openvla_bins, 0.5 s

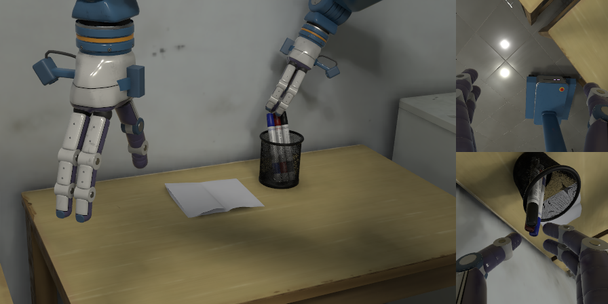R 97 -96 1455, -48 87 6, 3 9 -100, 26, tips 0 -22 145, 12 21 147, -12 21 147. L -132 30 786, -3 93 36, 34 -33 88, 126, tips 0 75 145, 12 -74 147, -12 -74 147. Camera 1330, 4 -93 -36

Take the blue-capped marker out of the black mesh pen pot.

124 148 128 129 128 128 53 128 128 128 128 128 128 128 128 128 128 128 128 128 128 128 255 128 128 128 128 128 128 128 128 128
